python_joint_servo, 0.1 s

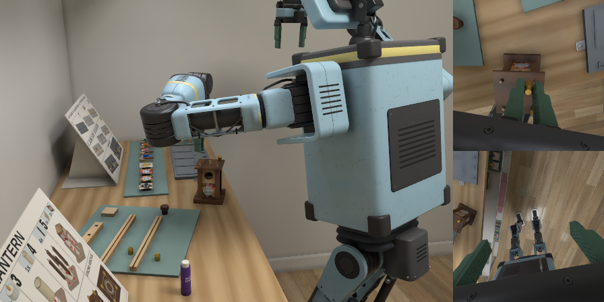R joints 135 23 -81 81 118 -115 67, 417 -113 491, 0 0 -100, 0 -100 0, 110. L joints 85 55 -68 114 83 -101 91, 422 276 174, 1 1 -100, 57 -82 0, 13. Torso joints 499. Base. Camera -634 963 578, 76 -57 -31, -60 -80 1
right.servo_j([2.349, 0.399, -1.405, 1.412, 2.068, -2.002, 1.170])
right.gripper.move(0.110)
left.servo_j([1.477, 0.962, -1.193, 1.985, 1.452, -1.756, 1.588])
left.gripper.move(0.013)
torso.move(0.499)
base.move(0.000, 0.000, 0.000)

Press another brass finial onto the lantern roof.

right.servo_j([2.349, 0.398, -1.405, 1.412, 2.068, -2.002, 1.171])
left.servo_j([1.471, 0.922, -1.199, 1.973, 1.440, -1.755, 1.609])
left.gripper.move(0.000)
